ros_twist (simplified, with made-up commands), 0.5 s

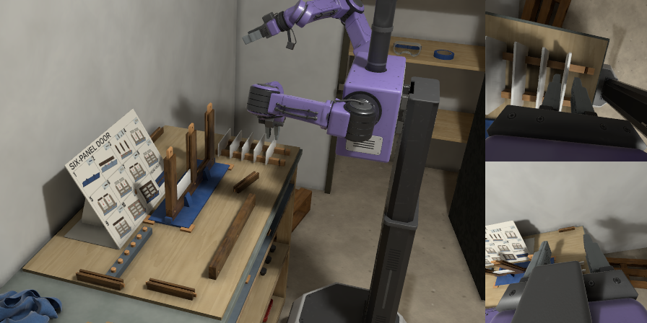R 514 -158 1330, 87 0 -49, 0 -100 0, 60. L 405 -157 952, -1 -29 -96, -100 0 1, 22. Base. Camera -12 1736 1924, 24 -84 -49, -96 -29 3

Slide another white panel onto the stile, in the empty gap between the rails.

right_twist: {linear: {x: 0.000, y: 0.000, z: 0.000}, angular: {x: 0.00, y: 0.00, z: 0.00}}
right_gripper: {position: 0.060}
left_twist: {linear: {x: 0.000, y: 0.001, z: -0.033}, angular: {x: 0.00, y: -0.01, z: 0.00}}
left_gripper: {position: 0.022}
cmd_vel: {linear: {x: 0.000, y: 0.000}, angular: {z: 0.000}}
